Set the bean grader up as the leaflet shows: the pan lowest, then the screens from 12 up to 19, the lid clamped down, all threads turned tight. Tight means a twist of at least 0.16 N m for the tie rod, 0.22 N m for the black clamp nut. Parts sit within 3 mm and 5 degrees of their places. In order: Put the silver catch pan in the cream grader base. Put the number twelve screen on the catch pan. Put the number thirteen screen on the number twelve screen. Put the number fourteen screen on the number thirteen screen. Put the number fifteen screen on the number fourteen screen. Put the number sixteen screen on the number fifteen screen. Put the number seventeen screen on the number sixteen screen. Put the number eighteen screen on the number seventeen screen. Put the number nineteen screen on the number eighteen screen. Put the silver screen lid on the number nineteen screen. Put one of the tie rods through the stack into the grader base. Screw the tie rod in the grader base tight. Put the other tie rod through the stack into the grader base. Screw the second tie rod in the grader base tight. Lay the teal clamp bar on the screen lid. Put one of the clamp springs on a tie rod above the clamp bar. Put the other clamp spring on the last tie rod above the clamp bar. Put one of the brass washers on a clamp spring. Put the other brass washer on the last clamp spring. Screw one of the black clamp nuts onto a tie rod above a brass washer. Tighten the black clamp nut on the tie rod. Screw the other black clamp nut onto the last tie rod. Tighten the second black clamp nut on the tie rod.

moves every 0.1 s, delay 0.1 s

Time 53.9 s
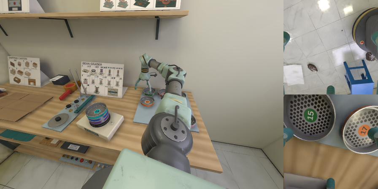C536 R510612424500600499457499410136t500424646i566538647m434538647e546556364 L394583127500600499505501600142t500582647i571459647m429459647e457512098 E430537

R522510521
R520509518
R518509516
R514508514
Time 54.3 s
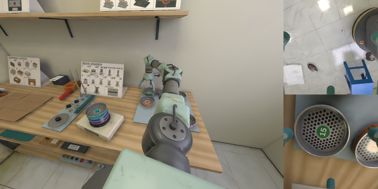C536 R517616430500600500457499410136t500424646i566538647m434538647e543556365 L394583127500600499505501600142t500582647i571459647m429459647e457512098 E430537

R510508510e487496504
R507507505
R504506502
R502506500
